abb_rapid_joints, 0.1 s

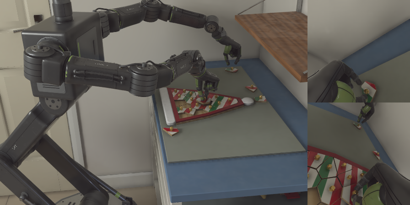R joints 79 -9 -92 65 71 -49 16, 482 227 52, 0 0 -100, 46 89 1, 1, tips 15 34 124, 16 55 126, 7 45 63, -10 42 56, -22 42 51. L joints 92 68 -111 58 83 -40 29, 550 625 55, 0 -1 -100, -86 -51 0, 13, tips 16 -27 124, 15 -66 126, 7 -44 74, -10 -40 66, -21 -39 59. Torso joints 354. Base. Camera 713 -1231 757, -26 86 -44, 96 27 -4
T_ROB_R: MoveAbsJ [79.4,-8.6,-91.6,65.0,70.9,-49.0,15.5], vmax, fine, tool0;
T_ROB_R: g_MoveTo 1.4;
T_ROB_R: Set_thumb [14.8,33.8,124.0];
T_ROB_R: Set_index [16.0,55.5,125.7];
T_ROB_R: Set_middle [6.7,45.0,62.5];
T_ROB_R: Set_ring [-9.9,42.3,55.9];
T_ROB_R: Set_little [-21.9,41.7,50.6];
T_ROB_L: MoveAbsJ [91.9,67.7,-110.9,57.7,83.5,-40.3,29.2], vmax, fine, tool0;
T_ROB_L: g_MoveTo 12.8;
T_ROB_L: Set_thumb [15.5,-27.4,124.3];
T_ROB_L: Set_index [15.5,-66.4,125.8];
T_ROB_L: Set_middle [6.6,-44.1,74.2];
T_ROB_L: Set_ring [-9.9,-40.4,66.1];
T_ROB_L: Set_little [-21.1,-39.0,59.5];
Set_torso [353.7];
Set_base [0.0,0.0,0.0];

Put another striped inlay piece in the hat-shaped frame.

T_ROB_R: MoveAbsJ [79.2,-9.2,-91.4,63.4,71.5,-48.8,14.2], vmax, fine, tool0;
T_ROB_R: g_MoveTo 0.0;
T_ROB_R: Set_thumb [16.7,48.2,119.5];
T_ROB_R: Set_index [19.0,41.1,120.6];
T_ROB_R: Set_middle [6.7,44.9,62.3];
T_ROB_R: Set_ring [-10.0,41.8,56.5];
T_ROB_R: Set_little [-21.4,41.3,51.3];
T_ROB_L: MoveAbsJ [91.2,67.2,-110.7,56.7,84.2,-39.8,28.5], vmax, fine, tool0;
T_ROB_L: g_MoveTo 13.0;
T_ROB_L: Set_thumb [15.6,-27.5,124.3];
T_ROB_L: Set_index [14.9,-66.8,125.7];
T_ROB_L: Set_middle [6.6,-44.1,74.3];
T_ROB_L: Set_ring [-9.9,-40.2,65.4];
T_ROB_L: Set_little [-21.3,-39.4,59.2];
